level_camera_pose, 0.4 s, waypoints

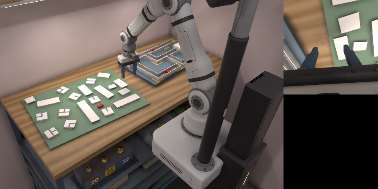R -44 779 1191, 1 100 0, -84 1 -54, 60. Base. Camera 1744, 2 61 79, 100 -4 0
R489695548501600500416501446060 B500500500

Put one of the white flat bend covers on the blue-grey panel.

R458695526500600500412500452060
